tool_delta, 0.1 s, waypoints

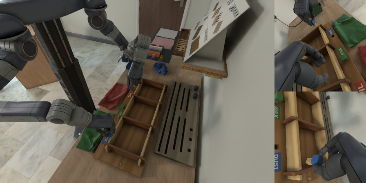R -118 573 271, 21 94 -26, 85 -5 52, 7, tips 15 31 124, 15 62 125, 7 45 62, -10 42 56, -22 41 51. L -20 537 542, -2 100 -5, 30 5 95, 22, tips 16 -28 125, 24 -65 125, 7 -65 125, -10 -40 66, -21 -39 59. Base. Camera 720, 1 74 68, 100 -1 0

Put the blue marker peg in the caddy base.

R515504496495501486493t502519494i503481493m500500500r501499501l500500500 L500500501500500500501t500500500i501499500m500500500r500500500l501499499 B500500500
